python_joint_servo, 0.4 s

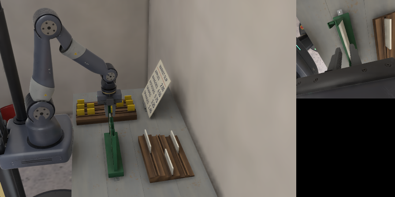R joints -12 18 116 0 47 102, 360 66 207, 0 0 -100, 100 0 0, 22. Torso joints 533. Base. Camera 295 -1202 1135, 16 82 -55, 98 -18 2
arm.servo_j([-0.214, 0.311, 2.019, 0.003, 0.812, 1.783])
arm.gripper.move(0.022)
torso.move(0.533)
base.move(0.000, 0.000, 0.000)

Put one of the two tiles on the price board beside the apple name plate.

arm.servo_j([-0.299, 0.208, 1.894, 0.001, 1.039, 1.715])
